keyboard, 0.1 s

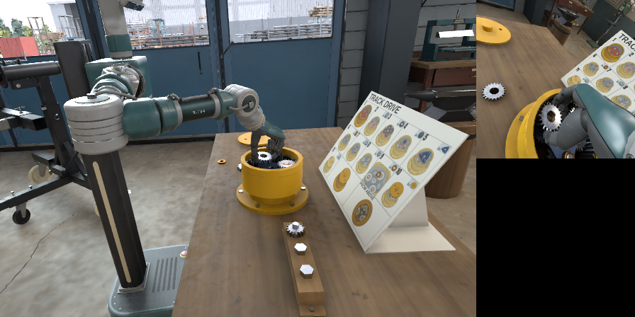R 59 341 784, -8 99 11, 84 1 54, 45, tips 15 17 125, 24 79 126, 6 75 126, -10 43 56, -22 42 51. Base. Camera 453, -2 40 92, 100 6 0

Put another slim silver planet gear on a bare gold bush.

> e2 x17 thumb 1 5 -4 index 0 -3 -2 middle 0 -3 -1
